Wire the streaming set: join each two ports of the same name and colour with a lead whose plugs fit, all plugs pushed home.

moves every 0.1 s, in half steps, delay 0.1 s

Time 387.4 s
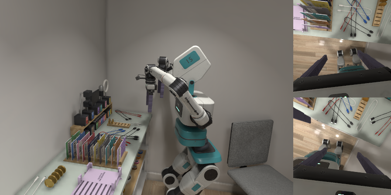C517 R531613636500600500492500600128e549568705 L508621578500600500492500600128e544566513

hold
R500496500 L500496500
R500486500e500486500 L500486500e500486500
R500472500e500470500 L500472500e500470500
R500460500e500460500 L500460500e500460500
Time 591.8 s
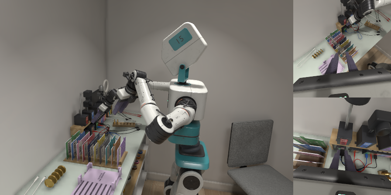C517 R409657591444582509517500599018e498594639 L463604510458582539568500573030e515584421

R498500499
hold
hold
hold
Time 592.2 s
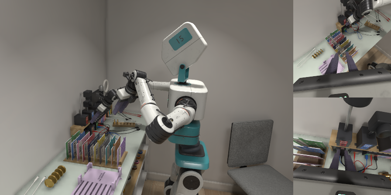C517 R407657591443582509516500599018e498594638 L464604510458582539568500573030e515584421

R493500501501500503500
R486500503501500507500
R481502503
R479500504500500504500
R479500504500500504500
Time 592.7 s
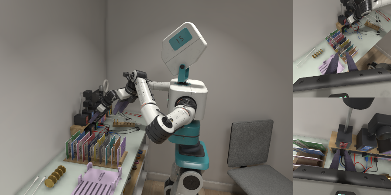C517 R405657591440580510516500599018e498594637 L464604510458582539568500573030e515584421

R478498506500500504500
R477496508500500504500
R472496510501500507500
R471494512502502510500
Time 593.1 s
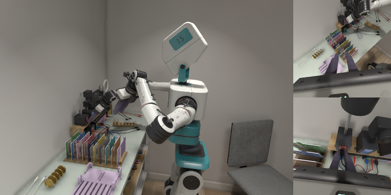C517 R402658592439579510516500599018e497595636 L464604510458582539568500573030e515584421

R468494514
R476494511501500507500
R486496507501500503500
R497498501500500500500
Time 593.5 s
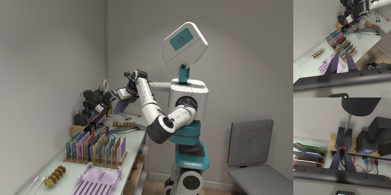C517 R402658592439579510516500599018e497595635 L464604509458582539568500573030e515584421

R505500498500500500500
R508500497498500499500
hold
hold
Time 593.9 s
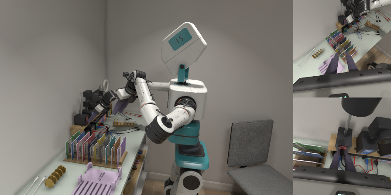C517 R402658592439579510517500599018e497595636 L463604510458582539568500573030e515584421

R507500499501500498500
R507500499501500498510
R503500499501500498505
R503498499
R507490499
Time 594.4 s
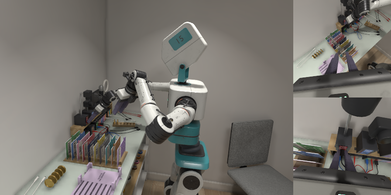C517 R402658592439579510516500599018e497595636 L464604510458582539568500573030e515584421

R516480498
R532472501498502499500e508476523
R548466501499508497500
R558470507501516494500
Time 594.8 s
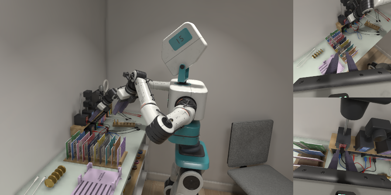C517 R407653592440579510518501598023e498593639 L464604510458582539568500573030e515584421

R565482515498524490500
R567494522496530489500
R564500528497532488500
R561504530497534488500
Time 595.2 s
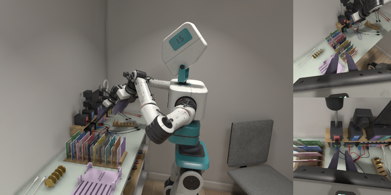C517 R421649595448583519536501593023e500589643 L464604510458582539568500573030e515584421

R559506534496536489504e506496511
R559510536494536489500e510496517
R559510536493534491507
R559510536495534491500
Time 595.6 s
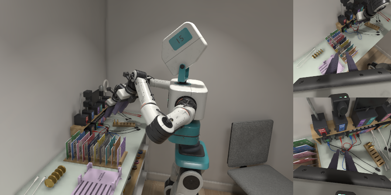C517 R434650603461588528559501581023e502589646 L464604510458582539568500573030e515584421

R557512535495534491504
R557514535494536493500
R556514537495536496503
R556514537497536497500
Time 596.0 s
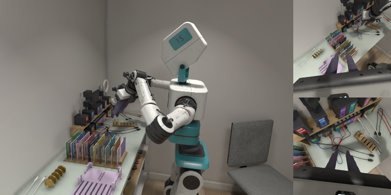C517 R447653611473591533578501562035e505591651 L464604510458582539568500573030e515584421

R553516538497536497500e519508526
R553518538497536497500e522506529
R553520538499536497500e521504527
R553522538499536497500e520494524
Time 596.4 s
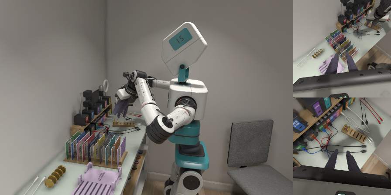C517 R459657619485592536592500538035e509593657 L464604510458582539568500573030e515584421

R553522540500536500500e525492528
R551524539502536501500e524502525
R551526537503536499500
R550528537503536499500
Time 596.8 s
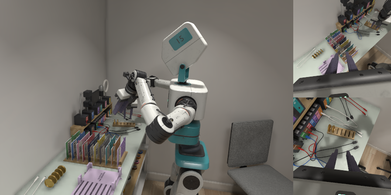C517 R470662628495592540599501512035e514592663 L464604510458582539568500573030e515584421

R547530538503536499500
R546534535505534498500
R544536534505534498500
R543540532505534498500
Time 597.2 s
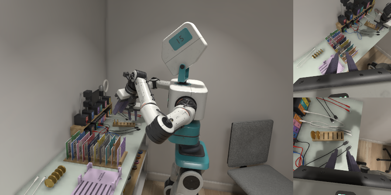C517 R481669636507590542599500485035e519596667 L464604510458582539568500573030e515584421

R539546530505534498500
R535558526505530498500
R527564523504522500500
R518556514503512499500
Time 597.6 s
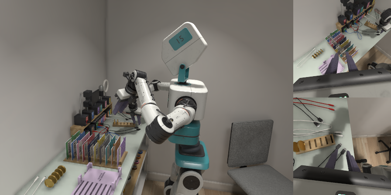C517 R489680642519589543592499461035e523602669 L464604510458582539568500573030e515584421

R509540508500506500500e501510498
R503520503
hold
R500500500
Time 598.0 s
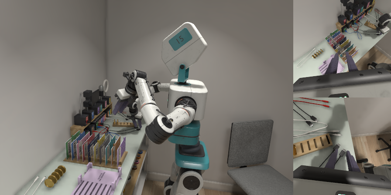C517 R491688644520588542590500457035e524605669 L464604510458582539568500573030e515584421

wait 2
R506500502
R512500507
R522500516
R530502522
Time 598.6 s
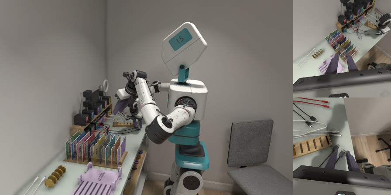C517 R492688645520588542590500457035e525605670 L464604510458582539568500573030e515584421

R533502525
R529502523502498501500
R523500518
R515500511
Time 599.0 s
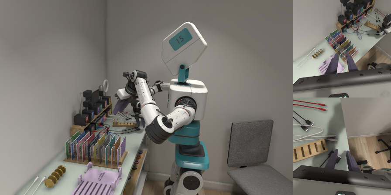C517 R499688650519588543591500458035e533604675 L464604510458582539568500573030e515584421

R507500505
hold
hold
R500500500
R500504500
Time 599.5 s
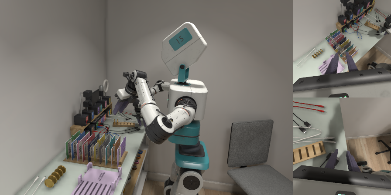C517 R501688651519588543591500458035e534604676 L464604510458582539568500573030e515584421

R501508503
R501508503
R499508502499500497500
R500508500
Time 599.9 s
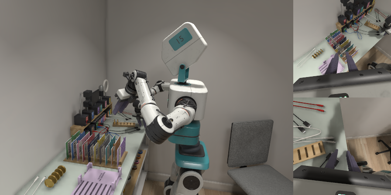C517 R501689652520588543591500458035e534604676 L464604510458582539568500573030e515584421

R500506500500498500500
R500506500
R502508501
R499508502
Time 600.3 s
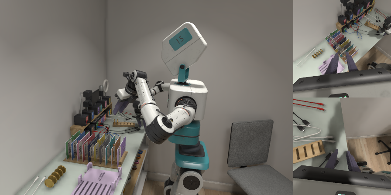C517 R501691652520588543591499459035e534605675 L464604510458582539568500573030e515584421

R500506500
R500506500
R500506500
R500508500
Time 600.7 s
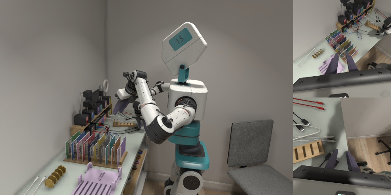C517 R501693652520588543591499459035e534606675 L464604510458582539568500573030e515584421

R500508500
R500500500
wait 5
R498500499
R495500496
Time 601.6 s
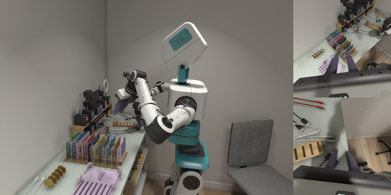C517 R501693652520588543591500459035e534606675 L464604510458582539568500573030e515584421

R491500492
R486500487
R483500484
R481500483
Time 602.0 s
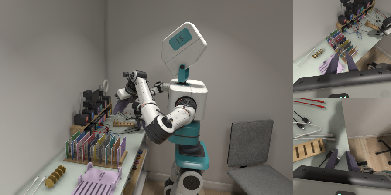C517 R498693650520588543591499459035e531607673 L464604510458582539568500573030e515584421

R479500482
R480500481
R482500481
R483500484
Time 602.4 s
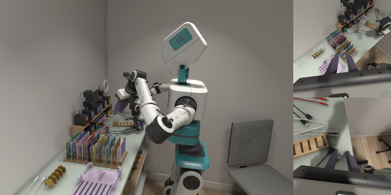C517 R494693646520588543591499459035e526608670 L464604510458582539568500573030e515584421

R484500487
R490500493
R496500498
hold
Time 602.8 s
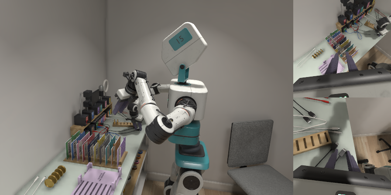C517 R491693643520588543591499459035e524608668 L464604510458582539568500573030e515584421

hold
R498500495
R497500492500500500465
hold
hold
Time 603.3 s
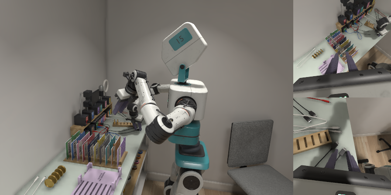C517 R491693642520588543591499459035e524609668 L464604510458582539568500573030e515584421

hold
hold
hold
R502500501
R500492500
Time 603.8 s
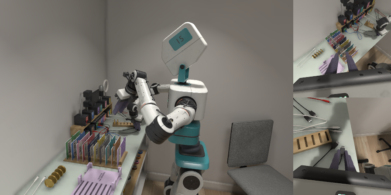C517 R491693642520588543591500459018e523609668 L464604510458582539568500573030e515584421

R498478499
R491460496497492501500
R484448491496484500500
R475448487495476502500e496468505
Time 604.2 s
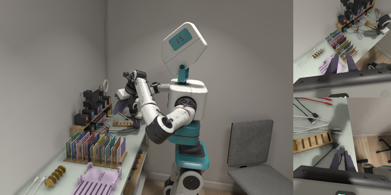C517 R490687641517589542593500463018e524607669 L464604510458582539568500573030e515584421

R467456481495470502500
R462464477493466501500
R460468476491464501500
R457470473491464501500
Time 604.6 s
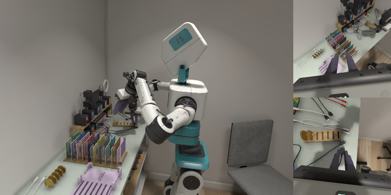C517 R482677637506591541599499486018e522601669 L464604510458582539568500573030e515584421

R457472473493464501500
R457472473496462500500
R458472471496462500500
R456472470496464500500
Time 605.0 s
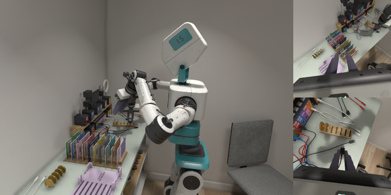C517 R473671631495593536599499515018e520598667 L464604510458582539568500573030e515584421

R457472473496464500500
R456472475498464499500e487480490
R455474472500462500500e482476486
R453476473501462503500e483482484
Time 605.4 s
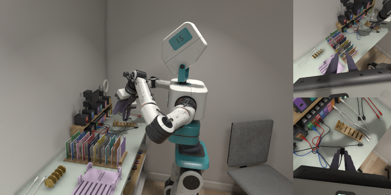C517 R462664624485594531589500545018e516593664 L464604510458582539568500573030e515584421

R454476476501464503500
R451476477501464503500
R450480479503462503500
R447480482505464504500
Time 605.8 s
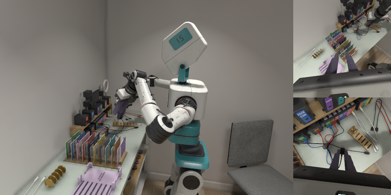C517 R452659620476593527576500566018e514591662 L464604510458582539568500573030e515584421

R446482483504464506500
R445484485503464508500
R445486487505464509500
R443490491505464509500
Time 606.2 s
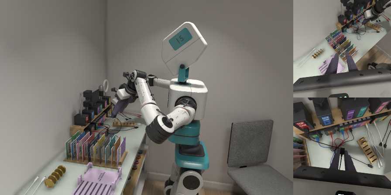C517 R439655616464591521552500586018e511590659 L464604510458582539568500573030e515584421

R442494493505464509500e498496499
R441498494504464511500e499500502
R438502497504466511500e500504500
R431510503502472510500e494510493
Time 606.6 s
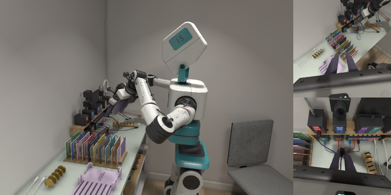C517 R427655614454588514530500596018e511589659 L464604510458582539568500573030e515584421

R425512507499480506500e486510483
R439512506500488504500
R456510505
R479504504
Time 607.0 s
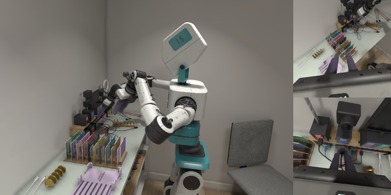C517 R413657616449586508516500599018e508592655 L463604510458582539568500573030e515585421

hold
R500500500
hold
hold
R496502500500500496500
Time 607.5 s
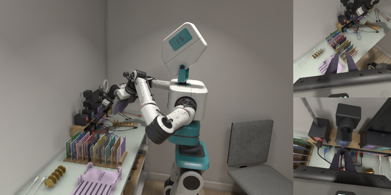C517 R411658616449585508517500599018e507592654 L464604510458582539568500573030e515585421

R489502500499500491500
R483502499499500493500
R483500499498500495500
R483502504
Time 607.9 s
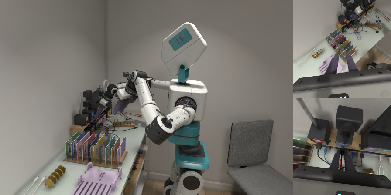C517 R409658616453588508517500599018e505592651 L464604510458582539568500573030e515585421

R476502505501500503500
R471500507501500507500
R466498509502500510500
R467496512502500512500
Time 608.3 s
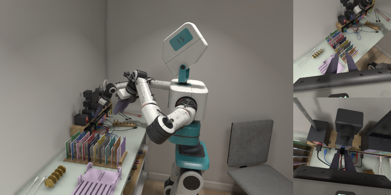C517 R407658616454589508516500599018e503593648 L464604510458582539568500573030e515585421

R464496513
R470496509501500509500
R480500507501502507500
R490502502500502504500
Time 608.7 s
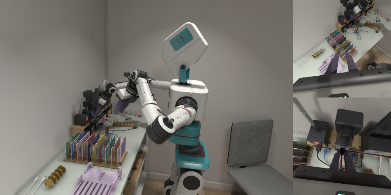C517 R407658616454589508517500599018e503593648 L464604510458582539568500573030e515585421

R497504501500500500500
R500504500
hold
hold
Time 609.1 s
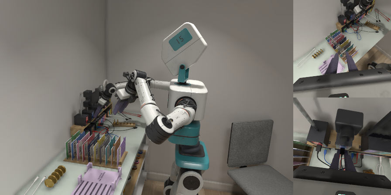C517 R407658616454589508517500599018e503593648 L464604510458582539568500573030e515585421

R498504499500500500510
R498502499500500500505
R503494499
R509482499
R525466498500504500500e511478520
R539460499498508499500e516472524
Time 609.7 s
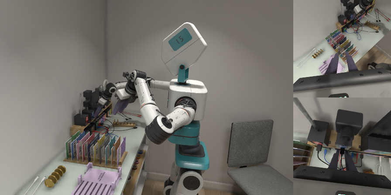C517 R408656616454589508516500599023e504592649 L463604510458582539568500573030e515585421

R549468503499516497500
R554480506499526493500
R553490508498532490500
R551498513497534492500
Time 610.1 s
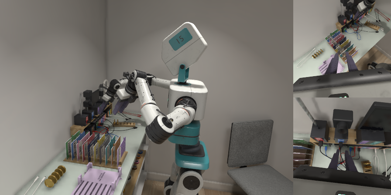C517 R418649616457589512528500596023e507587654 L464604510458582539568500573030e515584421

R549504517497534492500
R549506519497534492500
R547506518498536495500
R547508518498536495500e506494507
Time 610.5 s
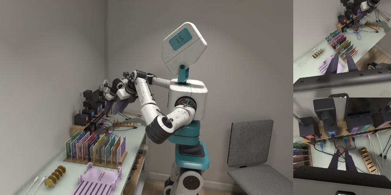C517 R430650620468592521555500583023e509587656 L464604510458582539568500573030e515584421

R549510519498534495500
R548512520497534497500
R545514522497536497500
R543514521497536497497
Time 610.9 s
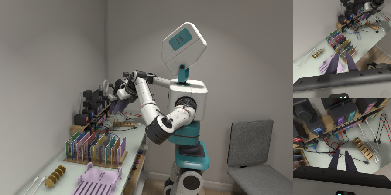C517 R440651624475593526573500568023e511586658 L464604510458582539568500573030e515584421

R543514521499536497500
R545516522500536500500
R543518521502534501500
R543520523503534499500
